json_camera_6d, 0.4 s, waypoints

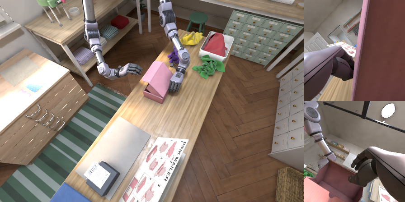R -82 -203 941, 95 26 16, 26 -44 -86, 24, tips 15 28 124, 22 66 125, 5 66 125, -13 66 122, -32 67 109. L 134 -78 984, -22 84 50, 39 -40 83, 0, tips 14 -41 124, 21 -51 126, 5 -50 125, -11 -51 121, -29 -52 110. Base. Camera 1669, -2 -50 -87
{"right": {"position": [-0.082, -0.203, 0.941], "rotation": [0.150, -0.860, 0.488, 0.260, -0.442, -0.858], "gripper": 0.024, "thumb": [0.015, 0.028, 0.124], "index": [0.022, 0.066, 0.125], "middle": [0.005, 0.066, 0.125], "ring": [-0.013, 0.066, 0.122], "little": [-0.032, 0.067, 0.109]}, "left": {"position": [0.134, -0.078, 0.984], "rotation": [-0.894, -0.381, 0.236, 0.389, -0.396, 0.832], "gripper": 0.000, "thumb": [0.014, -0.041, 0.124], "index": [0.021, -0.051, 0.126], "middle": [0.005, -0.050, 0.125], "ring": [-0.011, -0.051, 0.121], "little": [-0.029, -0.052, 0.110]}, "base": [0.000, 0.000, 0.000]}

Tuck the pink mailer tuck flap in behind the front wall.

{"right": {"position": [-0.072, -0.202, 0.931], "rotation": [0.147, -0.861, 0.487, 0.206, -0.455, -0.866], "gripper": 0.023, "thumb": [0.015, 0.028, 0.124], "index": [0.022, 0.066, 0.125], "middle": [0.005, 0.066, 0.125], "ring": [-0.013, 0.066, 0.122], "little": [-0.032, 0.068, 0.109]}, "left": {"position": [0.134, -0.078, 0.984], "rotation": [-0.894, -0.380, 0.237, 0.389, -0.397, 0.831], "gripper": 0.000, "thumb": [0.015, -0.044, 0.123], "index": [0.021, -0.048, 0.125], "middle": [0.005, -0.049, 0.125], "ring": [-0.011, -0.051, 0.121], "little": [-0.029, -0.052, 0.110]}, "base": [0.000, 0.000, 0.000]}
